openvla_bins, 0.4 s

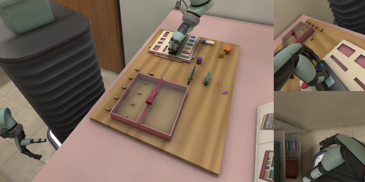R -410 250 738, 89 33 31, -42 85 33, 81, tips 13 -10 103, 18 89 104, 3 90 105. L 147 -171 709, -10 55 83, 55 -67 51, 3, tips 14 -27 91, 15 -48 91, 5 -38 54. Base. Camera 1255, -2 -67 -74

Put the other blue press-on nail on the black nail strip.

128 128 128 128 128 128 255 128 128 128 128 128 128 128 128 128 132 122 134 130 127 125 0 128 128 128 128 128 128 128 128 128 128 128 128
